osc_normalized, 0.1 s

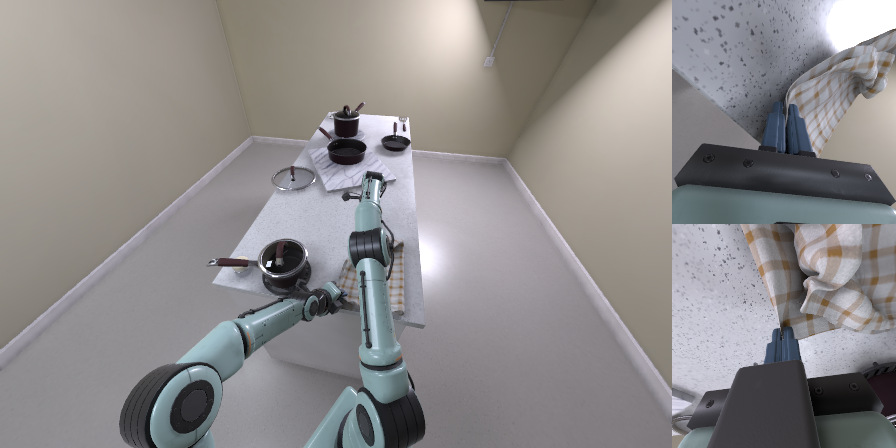R 352 -610 983, 5 3 -100, -50 86 0, 2. L 251 -359 921, 0 -70 -71, -14 -71 70, 7. Camera 10 -61 1623, 48 -54 -69, -75 -67 0

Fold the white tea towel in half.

[0.004, -0.006, 0.003, 0.000, 0.000, 0.000, 1.00, 0.000, 0.000, 0.000, 0.000, 0.000, 0.000, 0.88]
